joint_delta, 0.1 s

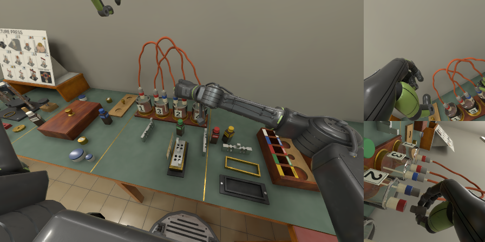R joints 85 15 -86 88 32 -32 -14, 618 122 190, 90 12 -42, -9 99 8, 16, tips 15 30 124, 23 60 125, 6 62 125, -10 41 57, -21 40 52. L joints 122 52 -62 96 76 -98 39, 476 277 489, 35 -1 -94, -94 0 -35, 17, tips 17 -25 107, 17 -70 108, 7 -43 74, -10 -40 66, -21 -39 59. Torso joints 319. Base. Head 13 45. Camera 102 20 510, 69 15 -71, 22 -98 0

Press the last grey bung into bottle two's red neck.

R499500500499499501500485t503523491i498488496m500489495r499501499l500502498 Lt500500501i500500500m500500500l500500500 B500500500 E499500
